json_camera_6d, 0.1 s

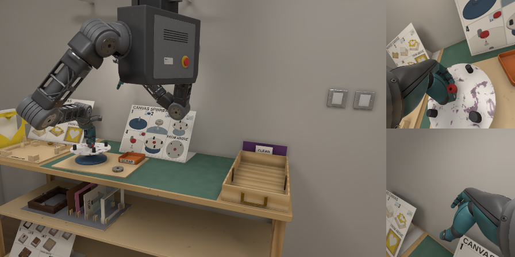R -428 -259 1628, -50 75 43, 7 -46 88, 48, tips 15 3 124, 15 90 125, 6 44 74, -10 40 66. L -531 81 1436, -4 97 23, 17 24 -96, 23, tips 14 -29 123, 23 -66 125, 6 -69 125, -10 -43 56. Base. Camera 533, 5 -97 -23
{"right": {"position": [-0.428, -0.259, 1.628], "rotation": [-0.865, -0.469, -0.177, 0.070, -0.463, 0.884], "gripper": 0.048, "thumb": [0.015, 0.003, 0.124], "index": [0.015, 0.090, 0.125], "middle": [0.006, 0.044, 0.074], "ring": [-0.010, 0.040, 0.066]}, "left": {"position": [-0.531, 0.081, 1.436], "rotation": [0.985, -0.002, 0.174, 0.169, 0.235, -0.957], "gripper": 0.023, "thumb": [0.014, -0.029, 0.123], "index": [0.023, -0.066, 0.125], "middle": [0.006, -0.069, 0.125], "ring": [-0.010, -0.043, 0.056]}, "base": [0.000, 0.000, 0.000]}

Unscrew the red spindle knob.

{"right": {"position": [-0.428, -0.259, 1.628], "rotation": [-0.866, -0.468, -0.177, 0.071, -0.464, 0.883], "gripper": 0.048, "thumb": [0.015, 0.004, 0.125], "index": [0.015, 0.090, 0.126], "middle": [0.006, 0.044, 0.074], "ring": [-0.010, 0.040, 0.066]}, "left": {"position": [-0.531, 0.082, 1.437], "rotation": [0.800, -0.100, 0.592, 0.598, 0.214, -0.772], "gripper": 0.008, "thumb": [0.018, -0.054, 0.114], "index": [0.022, -0.056, 0.122], "middle": [0.006, -0.055, 0.120], "ring": [-0.010, -0.042, 0.056]}, "base": [0.000, 0.000, 0.000]}
